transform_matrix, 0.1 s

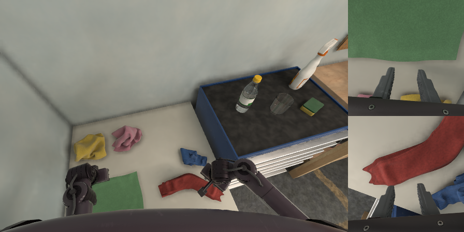R 315 -169 871, 9 -3 -100, 66 75 4, 37. L 318 327 884, 19 9 -98, -26 97 4, 38. Base. Head 0 54. Camera 125 -1 1644, 58 0 -81, 0 -100 0
right matrix: -0.741 0.665 0.093 0.315 0.665 0.746 -0.027 -0.169 -0.088 0.042 -0.995 0.871; gripper: 0.037
left matrix: -0.948 -0.257 0.188 0.318 -0.245 0.966 0.086 0.327 -0.204 0.035 -0.978 0.884; gripper: 0.038
base: 0.000 0.000 0.000
head: -0.001 0.950

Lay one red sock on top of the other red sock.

right matrix: -0.821 0.561 0.106 0.297 0.559 0.828 -0.049 -0.177 -0.115 0.019 -0.993 0.868
left matrix: -0.948 -0.257 0.187 0.318 -0.245 0.966 0.086 0.327 -0.203 0.036 -0.979 0.884
